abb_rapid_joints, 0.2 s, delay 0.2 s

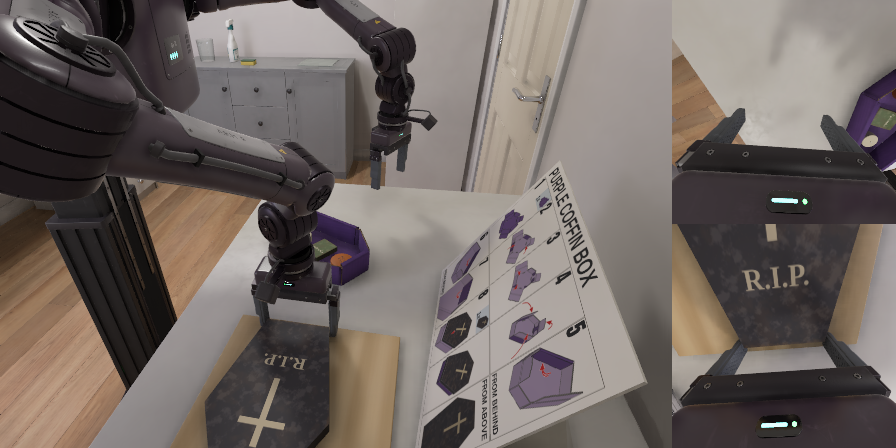R joints 75 66 -114 117 -58 -22 59, 331 -275 824, 1 0 -100, -97 23 0, 110. L joints 95 20 -119 79 -64 10 -69, 537 119 906, -1 0 -100, -62 -78 0, 110. Torso joints 793. Base. Camera 388 -748 1320, 2 84 -54, 100 -3 -2
T_ROB_R: MoveAbsJ [75.3,66.1,-113.6,116.7,-57.9,-21.6,59.0], vmax, fine, tool0;
T_ROB_R: g_MoveTo 110.0;
T_ROB_L: MoveAbsJ [95.0,20.4,-118.8,78.6,-64.4,9.8,-69.2], vmax, fine, tool0;
T_ROB_L: g_MoveTo 110.0;
Set_torso [793.1];
Set_base [0.0,0.0,0.0];

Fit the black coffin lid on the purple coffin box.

T_ROB_R: MoveAbsJ [75.6,66.2,-113.5,117.0,-58.3,-21.4,59.3], vmax, fine, tool0;
T_ROB_R: g_MoveTo 101.0;
